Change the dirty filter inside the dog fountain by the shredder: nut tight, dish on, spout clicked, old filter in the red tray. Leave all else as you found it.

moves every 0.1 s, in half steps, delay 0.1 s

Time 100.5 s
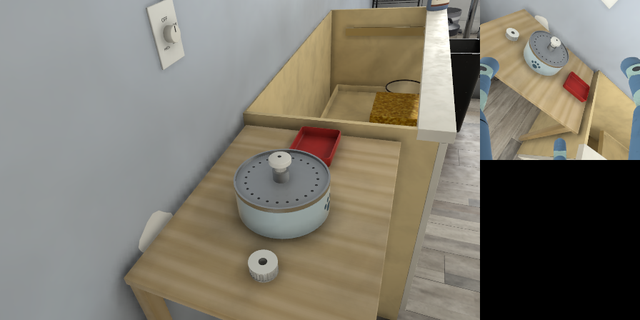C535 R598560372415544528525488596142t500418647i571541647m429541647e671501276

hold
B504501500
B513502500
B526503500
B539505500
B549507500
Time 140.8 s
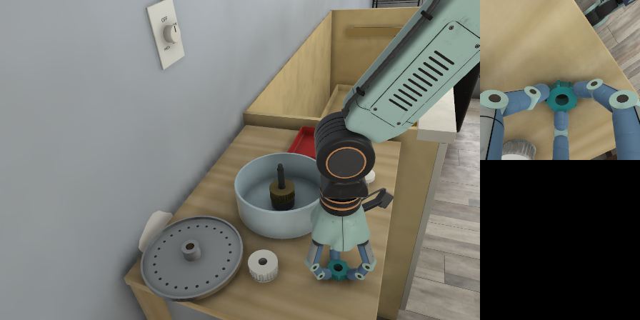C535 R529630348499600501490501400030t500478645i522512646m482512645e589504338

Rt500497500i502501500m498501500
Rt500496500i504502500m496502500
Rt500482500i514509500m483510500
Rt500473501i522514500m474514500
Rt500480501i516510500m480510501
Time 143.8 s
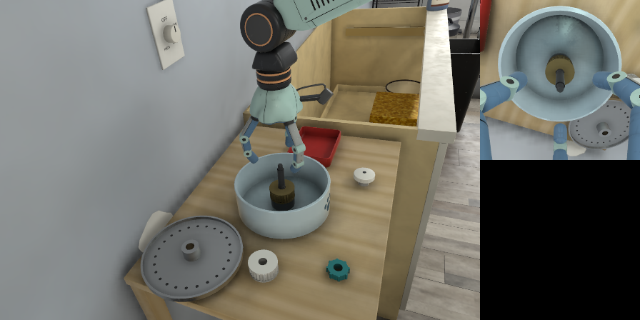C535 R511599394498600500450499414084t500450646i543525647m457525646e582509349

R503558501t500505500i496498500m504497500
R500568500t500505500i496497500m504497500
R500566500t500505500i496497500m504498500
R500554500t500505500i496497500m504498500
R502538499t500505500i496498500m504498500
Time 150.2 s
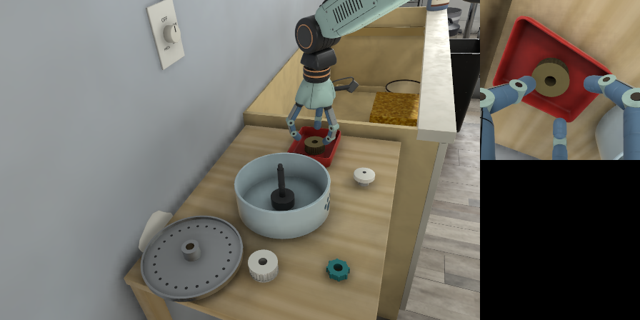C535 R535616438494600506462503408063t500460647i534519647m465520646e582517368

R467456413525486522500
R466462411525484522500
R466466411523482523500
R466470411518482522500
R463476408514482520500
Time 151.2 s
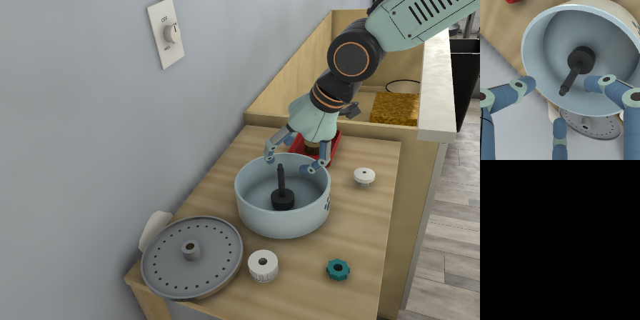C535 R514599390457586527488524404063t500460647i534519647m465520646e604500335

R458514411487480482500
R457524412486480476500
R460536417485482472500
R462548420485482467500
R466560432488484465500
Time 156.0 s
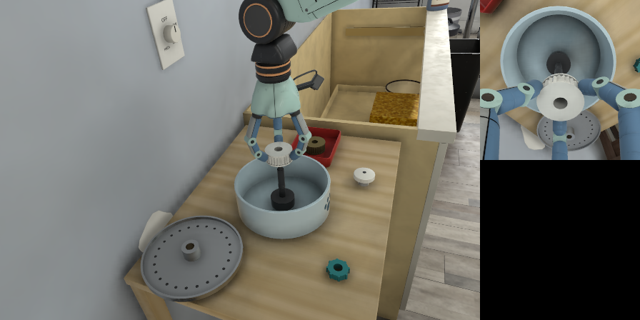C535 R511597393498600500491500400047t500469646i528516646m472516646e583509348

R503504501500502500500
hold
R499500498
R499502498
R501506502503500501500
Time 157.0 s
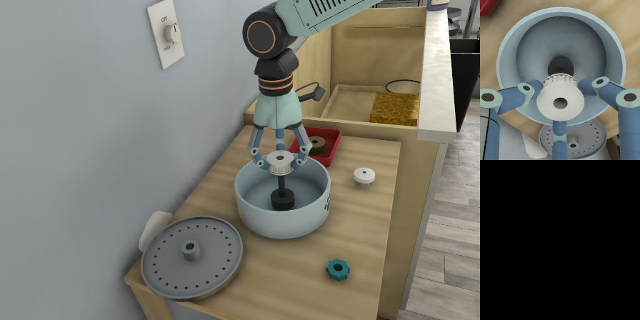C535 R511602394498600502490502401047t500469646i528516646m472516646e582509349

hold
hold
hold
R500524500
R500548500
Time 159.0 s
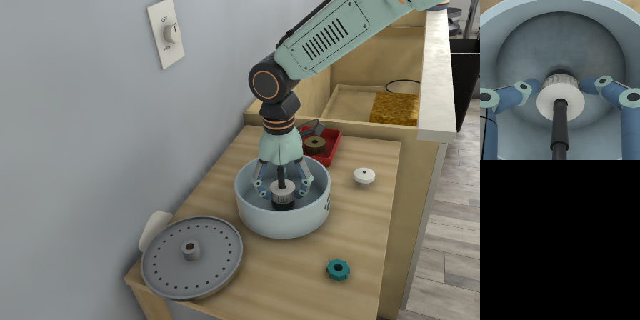C535 R511621394498600502490501401056t500465646i531518646m468518646e575514353

Rt500496500m497502500
R500496500
R500480500
R500458500
R500438500
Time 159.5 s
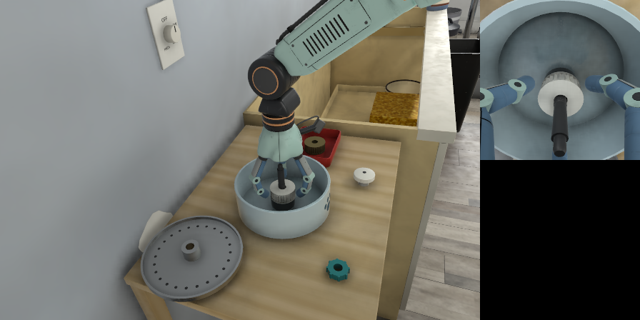C535 R511618394498600502490501401066t500459646i536520646m464520646e576513353

R501424495501498502500
R513422471508494514500
R526434442517488529500
R539458416524484539500
R542490403523480542500
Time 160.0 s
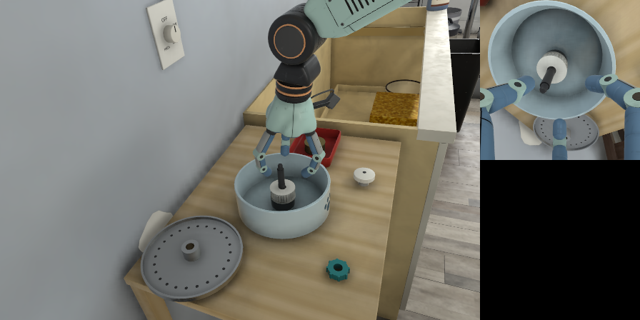C535 R514600385483598510495510401066t500459646i536520646m464520646e591504343

R542518403518478534500
R540538406512478521500
R535552414503478501500
R531562419494476482500
R525570429488478465500
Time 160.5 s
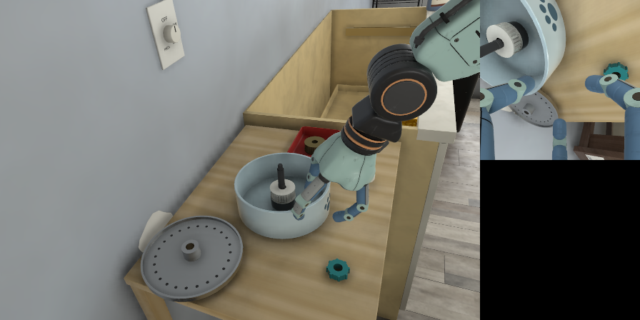C535 R524608360463592515513521403066t500459646i536520646m464520646e615498331

R521572441485480455500
R511564461487482454500
R506548478488486461500
R501526490493492476500
R501508497
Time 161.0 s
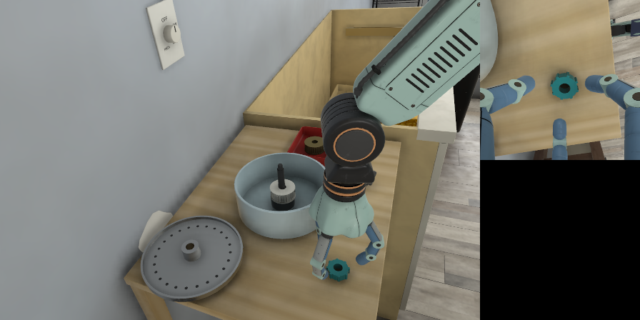C535 R529624348497600501533502406066t500459646i536520646m464520646e595502337

R503500501499500498500
R501500502
hold
R500502500t500505500i496498500m504498500
R502514499
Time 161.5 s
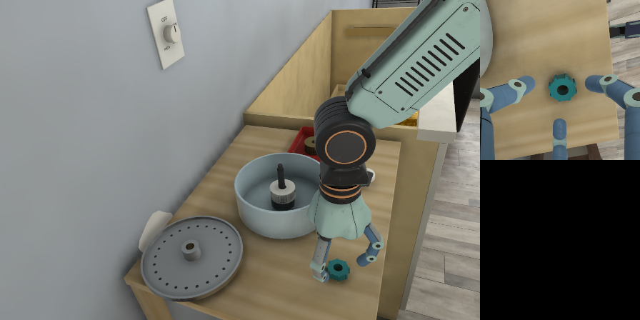C535 R529625348499600500533501406066t500459646i536520646m464520646e593503337

R503526498t500505500i496498500m504498500
R503526498t500505500i496498500m504498500
R502518499t500505500i496498500m504498500
R500508500t500505500i496498500m504498500
Rt500505500i496498500m504498500
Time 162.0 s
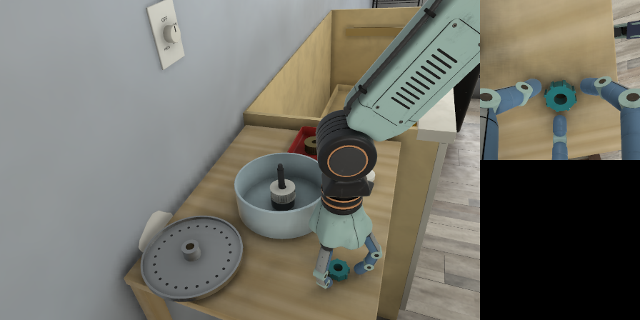C535 R530630347499600500533501406051t500468646i530517646m470517646e590504338

Rt500504500i496498500m504498500
Rt500504500i496498500m504498500
Rt500504500i496498500m504498500
Rt500504500i496498500m504498500
Rt500504500i496498500m504498500
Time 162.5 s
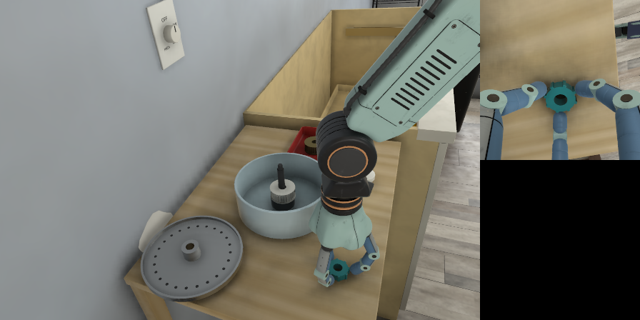C535 R530630347498600501533501406038t500474646i524514646m476514646e589504338

Rt500505500i496497500m504498500
Rt500503499i496497499m504497499
Rt500509496i488493495m512493495
Rt500514493i481489490m519489490
Rt500516492i480488489m520488489
R500490500t500515493
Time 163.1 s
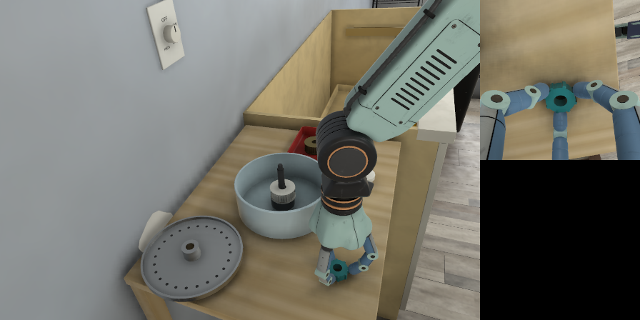C535 R529630347498600501533501406033t500477646i522513646m478513646e589504338

R499474503
R495450515500494500500
R488430531500490500500
R482420544500486500500
R478422553500484500500
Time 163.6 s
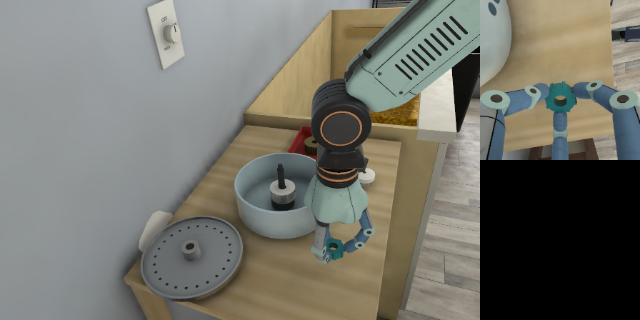C535 R528617352498600501538501407032t500477646i521513646m479513646e595502337

R475426559500482500500
R472430563500482500500
R469436570502480499500
R468442575502480499500
R465456582500480500500
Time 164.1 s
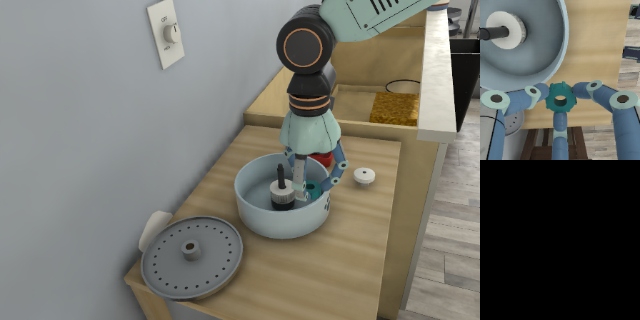C535 R521598370498600501554501416032t500477646i521513646m479513646e597502338

R464470584500480500500
R465496586500482500500
R467520578501484502500
R476534554503486501500
R489534528503488501500
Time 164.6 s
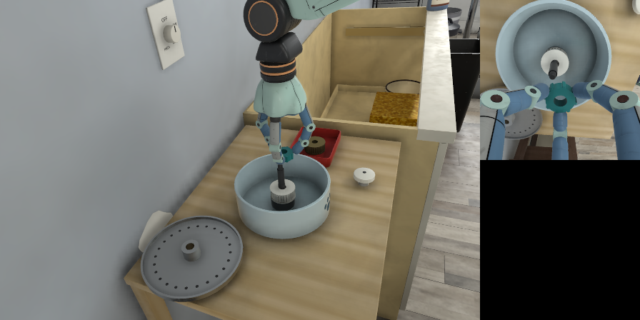C535 R512596391498600500567501426032t500477646i521513646m479513646e585507347

R496522509
hold
hold
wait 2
R500504500
R498508501
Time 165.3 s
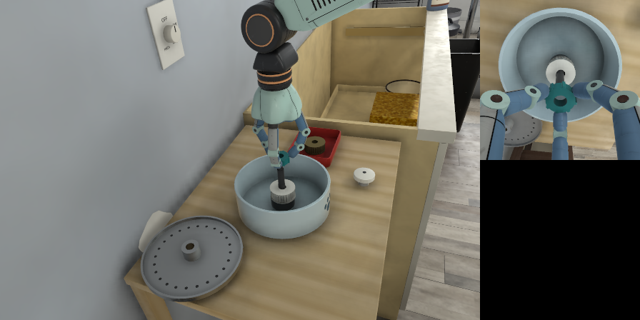C535 R511599394498600501570502429032t500477646i521513646m479513646e582509349

R498516501
R500522500
R500524500
R500522500
R500512500
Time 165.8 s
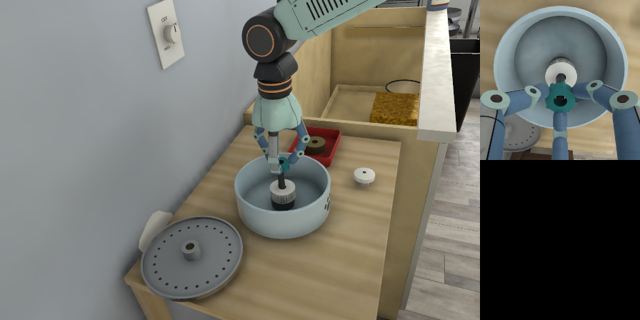C535 R511604394498600501570502429032t500477646i521513646m479513646e581510350

R500504500
hold
hold
R500512500
R500528500
R500538500
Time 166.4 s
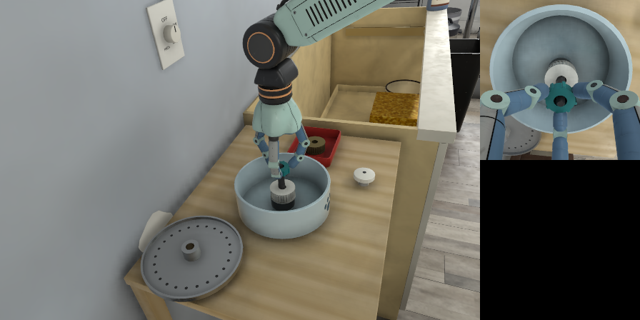C535 R511607394498600501570502429032t500477646i521513646m479513646e580510350

R502540499
R500528500
R500518500500504500500
R500508500500524500500
R500502500500552500500i482488491m518488490
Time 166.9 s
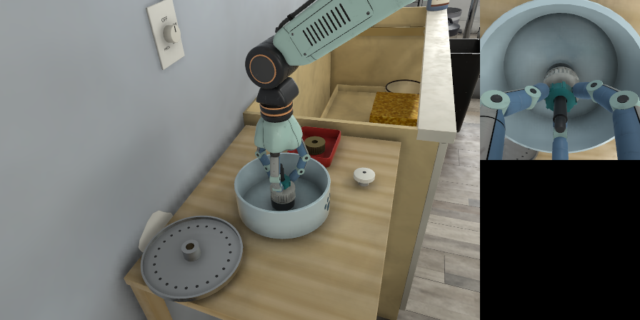C535 R511615394498600501569502428032t500477646i521513646m479513646e577512352

R500502500500578500500
R500502500498598501500
R500502500498610501500
R501502502499610498500
R500502500499610498500
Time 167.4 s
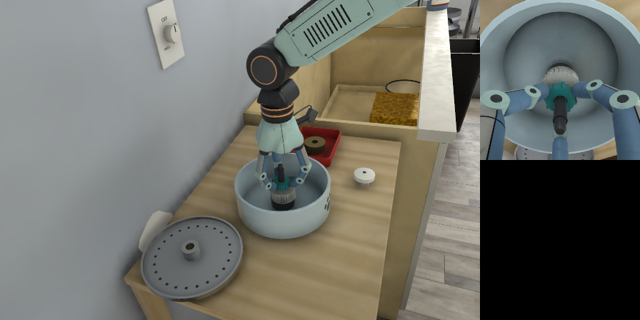C535 R511615394498600501501501400032t500477646i522512646m479513646e577512352

R500502500500612500500
R500502500498610501500
R500502500498610501500
R500502500500610500500
R500502500500610500500
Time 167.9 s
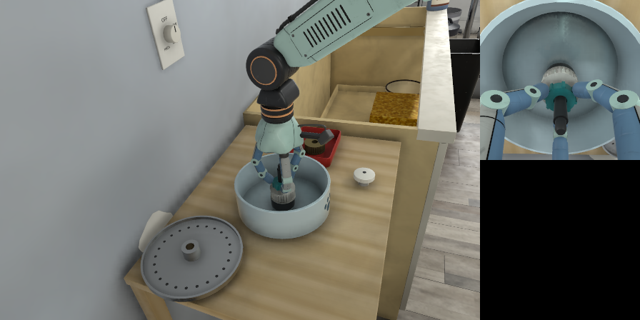C535 R511615394498600501415499447032t500477646i522512646m479513646e577512352

R498502501498610501500
R498502501498610501500
R498502501500610500500
R500502500500610500500m517487491
R500502500498610501500
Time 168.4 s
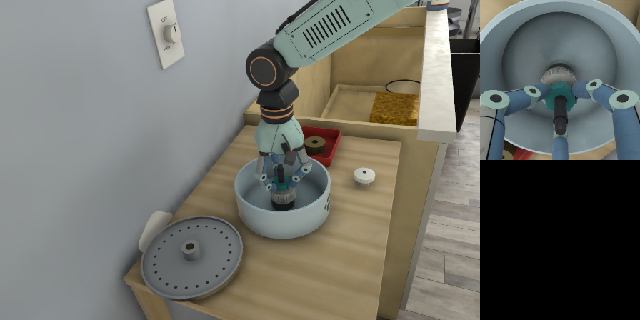C535 R511616393498600501412498547032t500477646i522512646m479513646e577512352

R499502503498608501500
R499502503500610500500
R500502500500610500500
R500502500500608500500i481490490m517488491
R501502502500608500500
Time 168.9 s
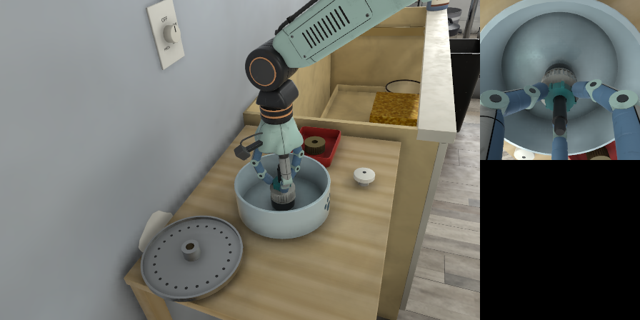C535 R510616393498600501495499600032t500477646i522512646m479512646e577512352

R501502502500608500500
R501502502498610501500
R501502502498610501500
R501502502500612500500
R500502500499610498500
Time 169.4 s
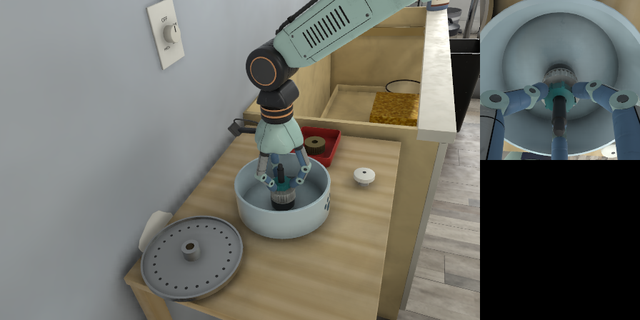C535 R511616394498600500583502556032t500476646i521512646m478512646e577513352

R500502500499606498500
R500502500500588500500
R500502500500566500500
R500502500500538500500
Ri483489491
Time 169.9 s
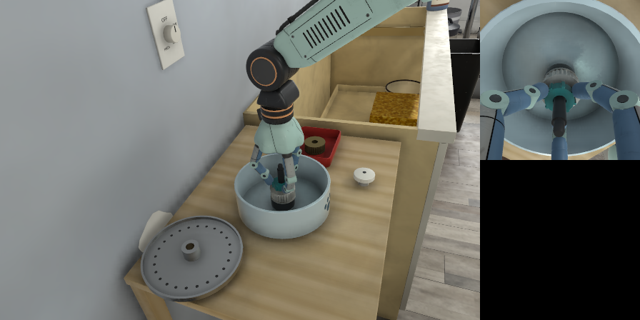C535 R511616394498600500596502472032t500476646i521512645m478512646e577513352

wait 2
Rt500508497i491494496m509494496
Rt500501500i499500500m501500500
Rt500498500i502501500m498501500
Rt500496500i503502500m497502500
Rt500493500i505503500m495503500
Rt500493500i506503500m495503500
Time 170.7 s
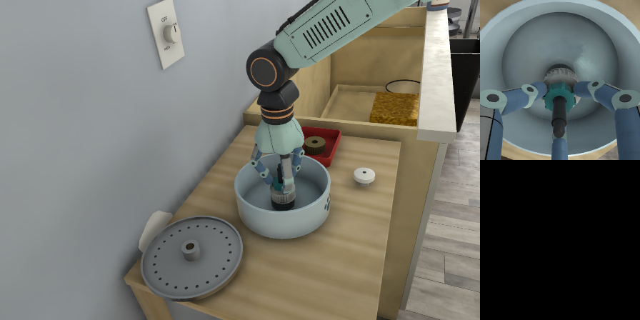C535 R511616394498600501594502467039t500473646i524514646m476513646e577513352

Rt500496500i504502500m497502500
Ri502501500
R498500501500486500500
R498498501500462500500i500500501
R499498498500434500500
